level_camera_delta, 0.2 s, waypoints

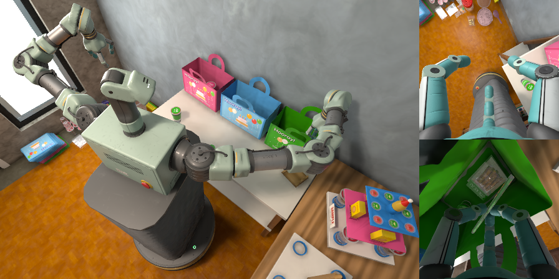R 481 854 601, 0 100 -1, -39 -1 -92, 5, tips 0 -13 146, 7 6 145, -7 6 145. L -508 659 935, -6 95 30, 65 -19 74, 71, tips 0 44 146, 38 -22 147, -38 -22 146. Base. Camera 1033, 0 82 57, 100 0 0

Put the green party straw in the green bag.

R501574498501499500495t500504498i499498499m501498499 L500500500500500500501t500500500i500500500m500500500 B500500500
